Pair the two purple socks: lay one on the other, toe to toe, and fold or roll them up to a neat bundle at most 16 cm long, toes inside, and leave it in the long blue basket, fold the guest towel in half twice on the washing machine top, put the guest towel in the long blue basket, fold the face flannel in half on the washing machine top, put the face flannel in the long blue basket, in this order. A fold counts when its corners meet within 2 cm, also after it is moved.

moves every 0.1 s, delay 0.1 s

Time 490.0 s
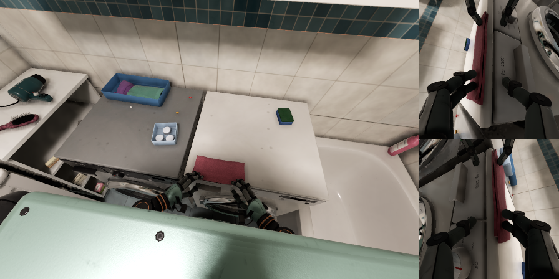C557 R530656292449532580505408540043t500469646i512529647m488530646e546603175 L491655299575531558492592461043t500531646i512470646m488470646e436606193 E509557

R500498499501500500500t500505500i500495500m500495500 L500498500501500500500t500495500i500505500m500506500
R500498499502500500500t500505500i500495500m500495500 L500498499502500500500t500495500i500505500m500506499
R500498499t500505500i500495500m500495500 L500498499502500499500t500495500i500505500m500507499
R500499499501500500500t500505500i500495500m500494500 L500498499502500499500t500494500i500505500m500507499
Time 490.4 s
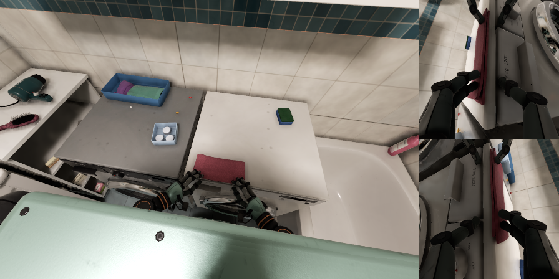C557 R530655293451530582505407537032t500476646i512523647m488526647e545603175 L491655300574530560492592463032t500524646i512476646m488474647e437606193 E509557

R500498499502500500500t500505500i500495500m500494500 L500499499t500494500i500505500
Rt500505500i500495500m500494500 L500498500502500500500t500494500i500505500m500506500
R500499499501500500500t500505500i500495500m500493499 L500498500t500494499i500505500
R500498499501500500500t500505500i500495500m500493499 L500498500502500499500t500493499i500505500m500506499
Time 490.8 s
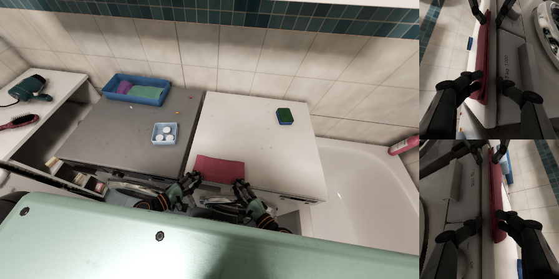C557 R530654293451528582505407535022t500482646i512518647m488523647e545603175 L491654299574528560493593465023t500520646i512482647m488478647e437606193 E509557

R500498499502500500500t500505500i500494500m500493499 L500498500t500493499i500505500m500507499
Rt500505500i500494500m500493499 L500499500501500500500t500495500i500505500m500507499
R500500500501500500500t500505500i500494500m500493500 Lt500495500i500505500
Rt500505500i500493499m500493499 L500499500t500495500i500505500m500507499
